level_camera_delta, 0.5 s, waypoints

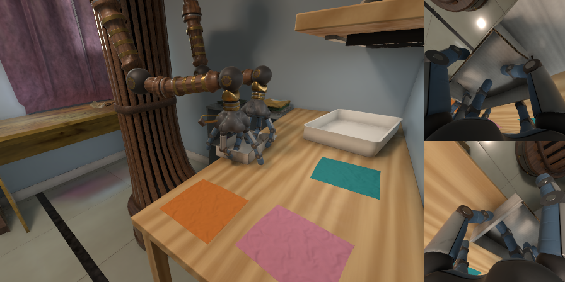R 68 352 684, 2 100 3, 59 -4 81, 13, tips 0 -16 175, 118 0 176, 0 16 174, -117 0 176. L 161 351 813, -18 96 -23, 56 29 78, 32, tips 0 32 176, 80 0 178, 0 -20 179, -81 0 179. Base. Camera 1178, -1 40 92, 100 4 0

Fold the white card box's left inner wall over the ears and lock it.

R498499497506500496487t500517490i500500500m499473483r500500500 L498507499499501501505t500506503i494501500m500500500r509501500 B500500500
